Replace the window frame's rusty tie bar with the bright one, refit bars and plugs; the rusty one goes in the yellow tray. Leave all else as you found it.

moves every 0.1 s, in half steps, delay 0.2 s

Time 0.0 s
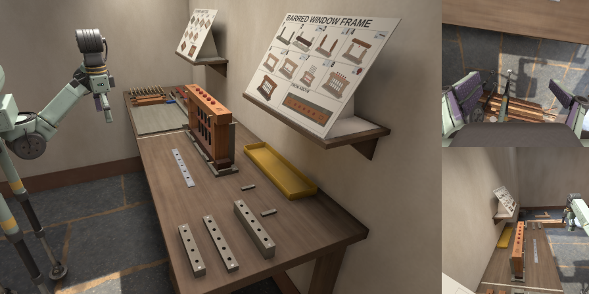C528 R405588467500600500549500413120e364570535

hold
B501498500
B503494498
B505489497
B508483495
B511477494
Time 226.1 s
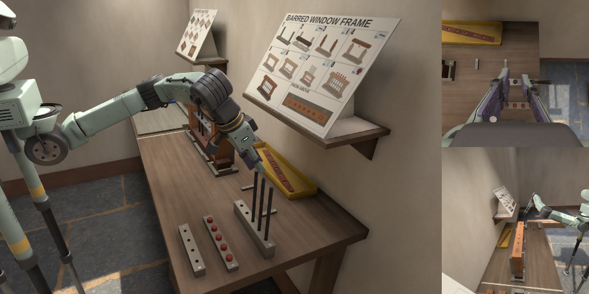C528 R529596399546587519539500408022e452565460

Re497494501
hold
R500498500500500500478
R500500500
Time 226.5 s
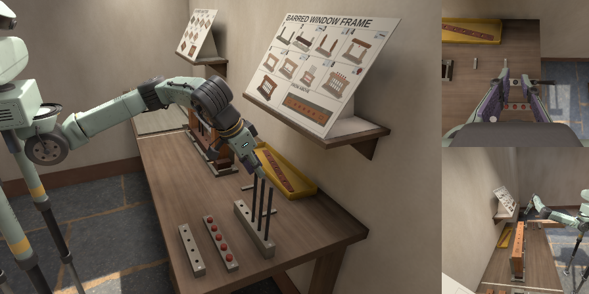C528 R529598399546587519539500408022e452565461

hold
hold
hold
hold
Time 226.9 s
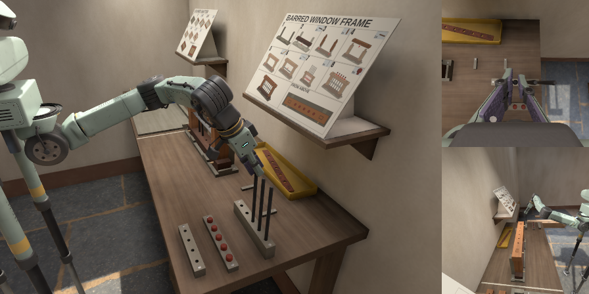C528 R529598399546587519539500408009e452565461

hold
hold
hold
hold
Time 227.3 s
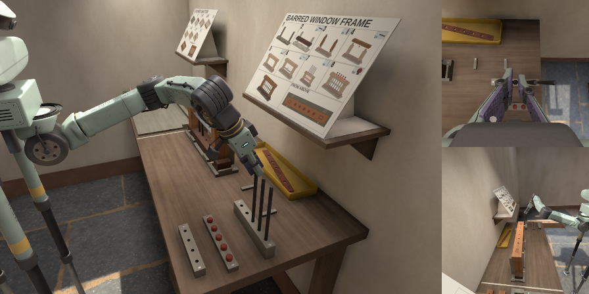C528 R529598399546587519539500408009e452565461

R500496500
R498494499
R498486499
R499478497
R499462497
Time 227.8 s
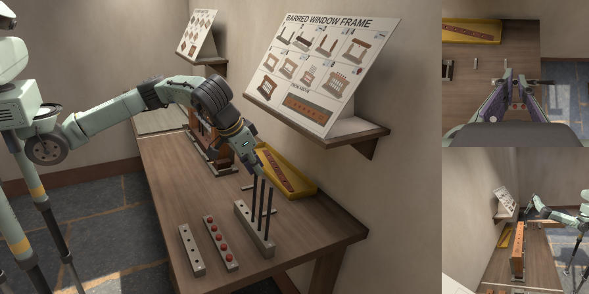C528 R529597399546587519539500408009e452564461

R498450499
R497438507
R494432519
R487432542500502500500e475466524
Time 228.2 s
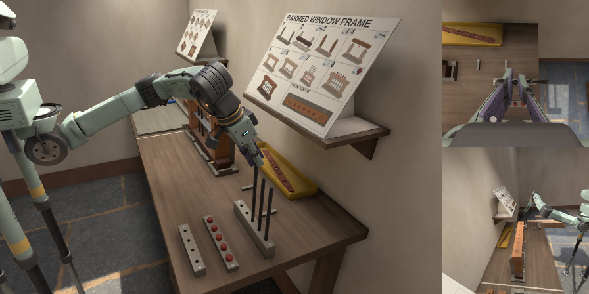C528 R529587399546587519539500408009e451560459

R477432566e464466546
R471430581501504498500e459472557
R470430587e457476556
R471430585500502500500e458476550
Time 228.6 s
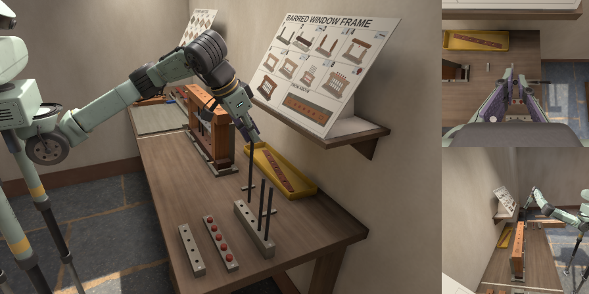C528 R524573411547586518537500407009e445554466

R471428585500502500500e456476544
R471428585500504500500e455476540
R470428587502504501500e457478536
R470426587e458478533
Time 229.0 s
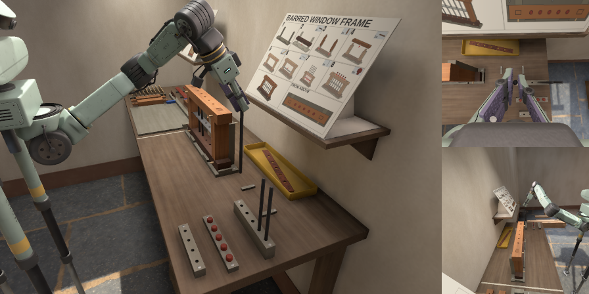C528 R518559429547586517535500406009e436550476

R469428585500502500500e459478526
R471428585500502500500e458478524
R470430589500504500500e459478520
R471434592e462480519
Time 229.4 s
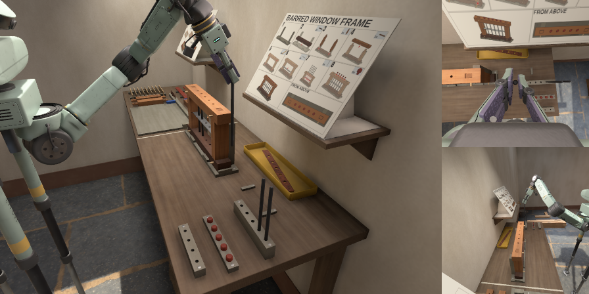C528 R512544447547587516533500405009e427545482

R469442595e462482519
R469456600503496499500e463488521
R468468608503492499500e461494527
R468484608500490500500e462502530
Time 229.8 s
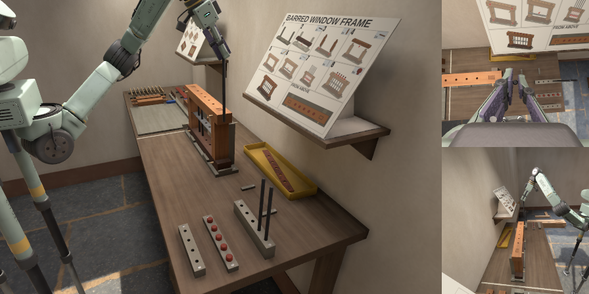C528 R506532467547587516532500405009e419542486

R469492613500490500500e461506531
R469498613500488500500e464508530
R469500611500488500500e465506527
R469500611500488500500e469506522
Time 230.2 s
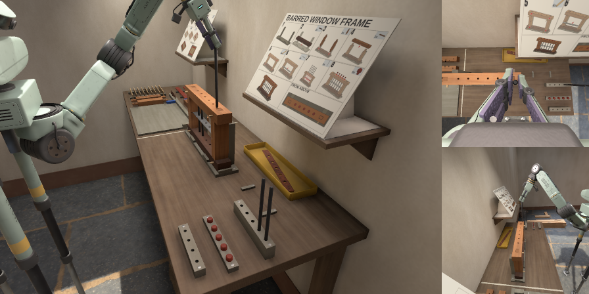C528 R499529490546586519539500408009e411542493

R469500611502488501500e471504518
R469502611502490501500e474504515
R470504604500490500500e477504514
R474506584
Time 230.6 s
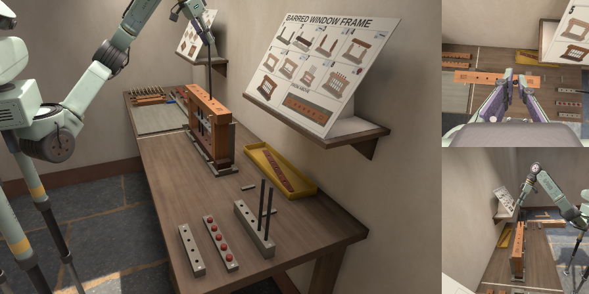C528 R493530513544587523546500411009e405543497

R483506556
R490506528
hold
hold
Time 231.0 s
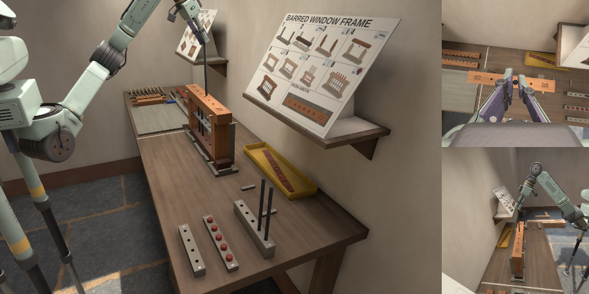C528 R489531526544587524548499412009e402545499

hold
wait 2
R498500504
R496502509
R494502510
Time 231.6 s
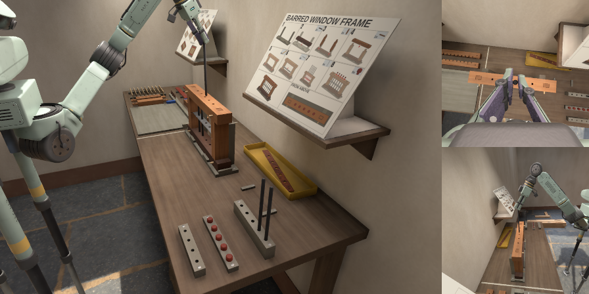C528 R489531526544587524548500412009e402545499

R494502510
R494502510
R495504511
R497504507
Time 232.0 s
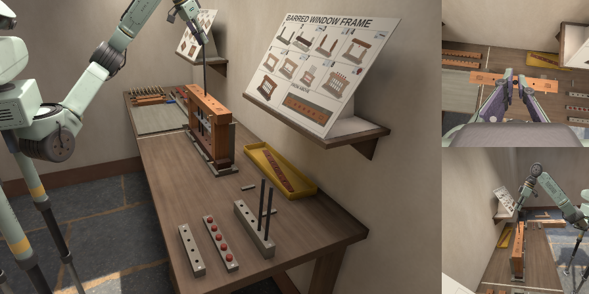C528 R488532528544587524548500412009e401546500

R499504502
R498506499
R498510499
R500512500
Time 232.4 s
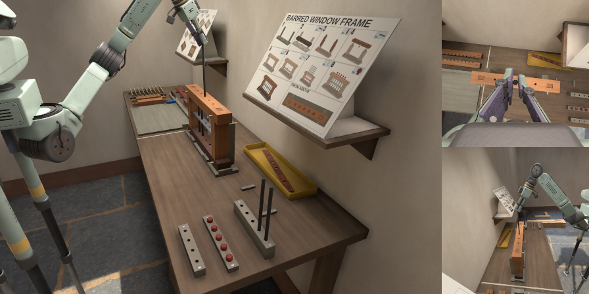C528 R487533529544587524548500412009e401547501

R500510500
R500506500
hold
hold
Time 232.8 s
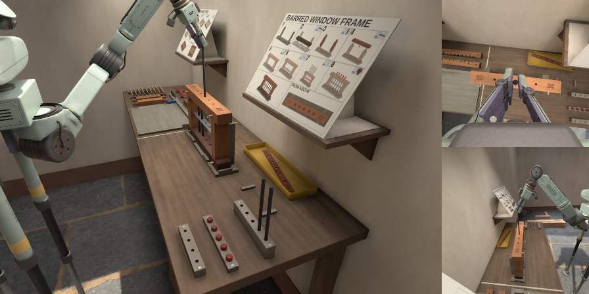C528 R487535529544587524548500412009e400548503

R500520500
R500544500e479530524
R500566500e473546534
R500570500e474546532
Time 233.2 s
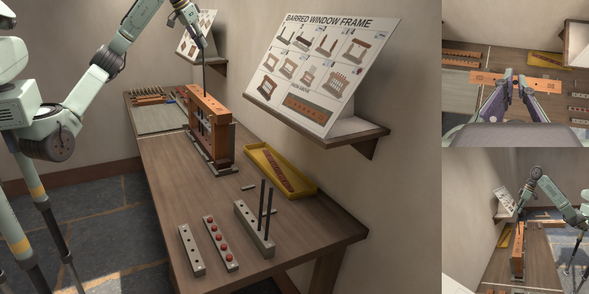C528 R487538529544587524548500412009e398552505

R501576498499500502500
R500574500498500504500
R500566500
R500554500
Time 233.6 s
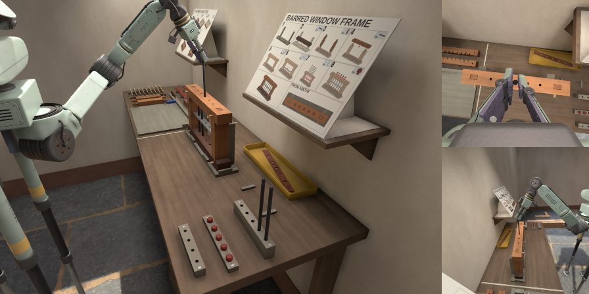C528 R487553529544587524548500412009e393562512

R500542500
R500534500
R500540500497500501500e484514508
R500554500498500504500e471508507
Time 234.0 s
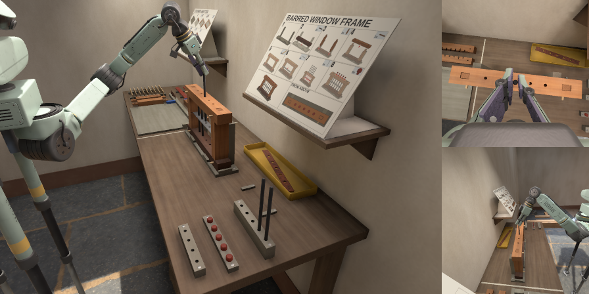C528 R488564529543587524548500412009e391569514

R500564500e470516509
R500566500e480530511
R500558500497500501500e485536511
R500544500497500501513e492528508
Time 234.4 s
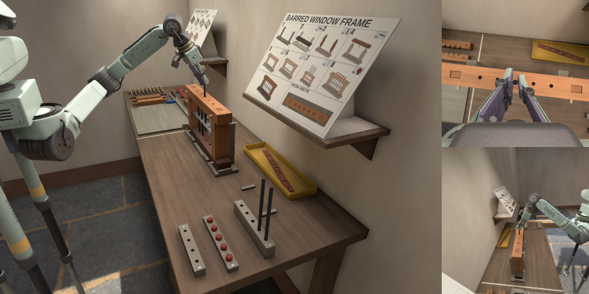C528 R488576529542588524548501412009e386573517

R498524499e494514504
R498508499
hold
hold
